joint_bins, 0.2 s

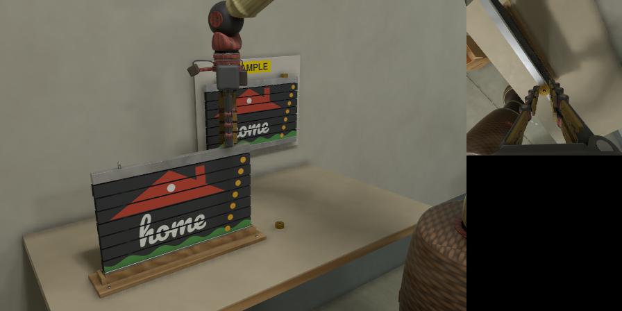R joints -3 16 19 86 0 58 143, 637 38 290, 0 0 -100, 64 -76 0, 23. Torso joints 209. Base. Camera 20 820 538, 59 -76 -29, -80 -61 -2

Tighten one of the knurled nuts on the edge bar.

128 128 128 128 128 128 189 74 128 128 128 128
